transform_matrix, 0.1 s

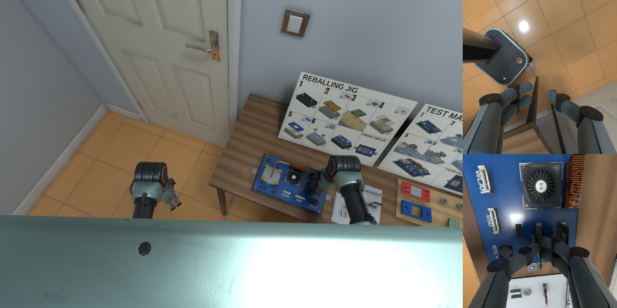R 384 -332 44, 7 -3 -100, 94 -34 8, 0, tips 0 -8 144, 12 7 146, -12 7 146. L 306 231 82, -3 3 -100, 77 64 -1, 24, tips 0 21 145, 12 -20 147, -12 -20 146. Base. Camera 112 2 871, 44 1 -90, 3 -100 0
right matrix: 0.339 0.938 0.074 0.384 0.941 -0.337 -0.027 -0.332 0.000 0.079 -0.997 0.044; gripper: 0.000; thumb: 0.000 -0.008 0.144; index: 0.012 0.007 0.146; middle: -0.012 0.007 0.146
left matrix: -0.643 0.765 -0.033 0.306 0.765 0.644 0.026 0.231 0.041 -0.009 -0.999 0.082; gripper: 0.024; thumb: 0.000 0.021 0.145; index: 0.012 -0.020 0.147; middle: -0.012 -0.020 0.146
base: 0.000 0.000 0.000

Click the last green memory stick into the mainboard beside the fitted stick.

right matrix: 0.339 0.938 0.069 0.386 0.941 -0.338 -0.026 -0.333 -0.002 0.074 -0.997 0.047; thumb: 0.000 0.006 0.138; index: 0.012 -0.006 0.141; middle: -0.012 -0.005 0.140
left matrix: -0.643 0.765 -0.033 0.307 0.765 0.644 0.027 0.231 0.042 -0.008 -0.999 0.082; middle: -0.012 -0.020 0.147
